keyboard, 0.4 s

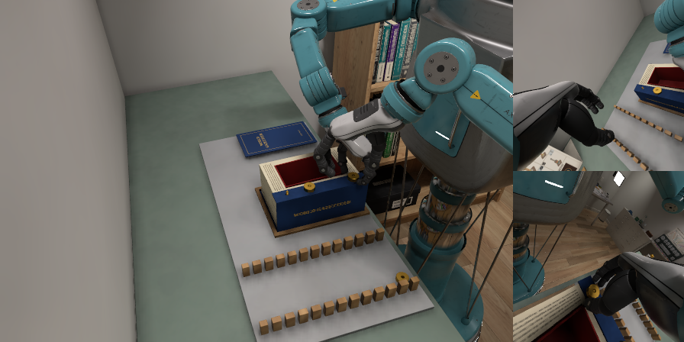R 195 619 726, 0 100 1, 68 1 -73, 35, tips 15 22 124, 23 72 125, 6 71 125. L 133 437 527, 0 100 0, 99 0 -16, 46, tips 15 -16 124, 24 -77 125, 7 -77 125. Base. Camera 748, -3 64 77, 100 5 0

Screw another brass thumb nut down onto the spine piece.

R> q42 l1 L> x1
